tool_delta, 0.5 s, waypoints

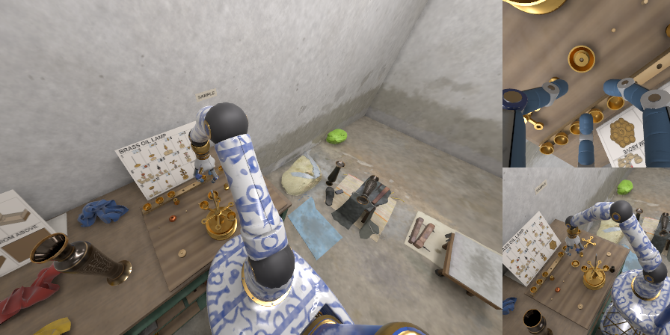R -213 670 527, -3 100 -3, -82 -1 57, 47, tips 0 -32 146, 27 16 147, -27 16 146. Base. Camera 826, 0 75 66, 100 0 0

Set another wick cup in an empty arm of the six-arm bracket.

R464604557500495541501t500500500i500499500m500500500
